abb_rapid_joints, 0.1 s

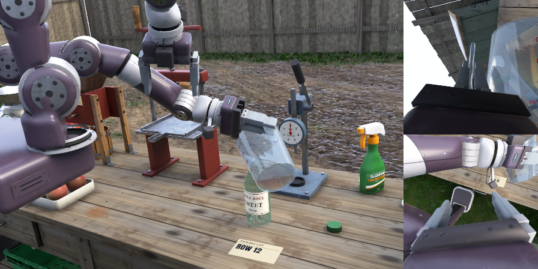R joints 42 -6 5 135 29 48 92, 294 -291 468, 26 25 -93, 46 -88 -11, 94. L joints -50 82 -3 52 -46 -34 99, 470 -440 333, 25 -93 -25, 35 33 -88, 14. Torso joints 940. Camera -445 -890 678, 77 55 -32, 55 -83 -11
T_ROB_R: MoveAbsJ [41.8,-6.0,4.8,135.3,28.9,48.0,91.7], vmax, fine, tool0;
T_ROB_R: g_MoveTo 94.0;
T_ROB_L: MoveAbsJ [-49.9,81.6,-2.8,52.2,-46.4,-34.2,99.4], vmax, fine, tool0;
T_ROB_L: g_MoveTo 13.7;
Set_torso [939.9];

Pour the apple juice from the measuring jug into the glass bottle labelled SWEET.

T_ROB_L: MoveAbsJ [-49.8,81.4,-2.8,52.4,-46.5,-34.2,99.4], vmax, fine, tool0;
T_ROB_L: g_MoveTo 0.0;
